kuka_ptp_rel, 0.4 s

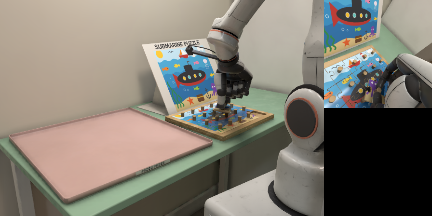R joints 14 -1 131 -60 39 76, 505 -193 62, 1 3 -100, 47 -88 -2, 1, tips 24 50 154, 26 80 156, 9 64 89, -15 61 79, -31 60 72. Torso joints 372. Base. Camera -204 538 374, 80 -53 -30, -55 -83 -1

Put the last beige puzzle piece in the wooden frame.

PTP_REL {A1 11.95, A2 -0.55, A3 0.77, A4 22.60, A5 -18.27, A6 -34.15}
GRIP(0.0)
